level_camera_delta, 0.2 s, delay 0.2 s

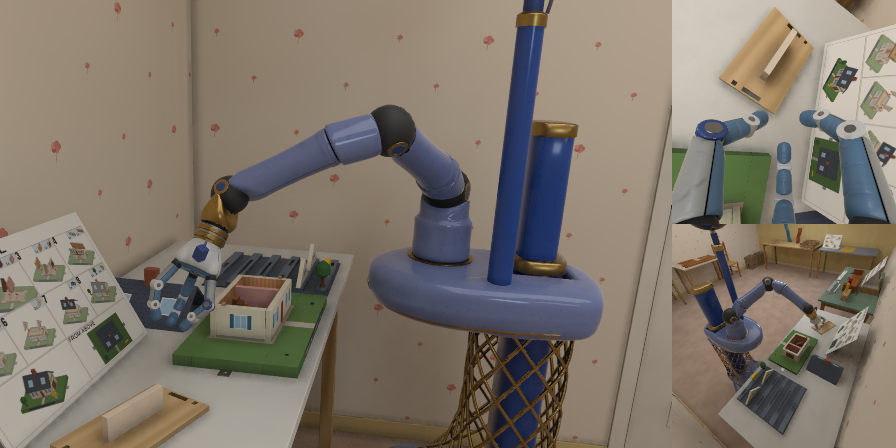R -274 408 905, -32 82 -48, -91 -13 39, 42, tips 0 -29 146, 25 14 147, -25 15 146. Base. Camera 522, 1 24 97, 100 -5 0

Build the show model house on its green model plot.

R482522405483506497501t500500501i500500500m500500500 B500500500
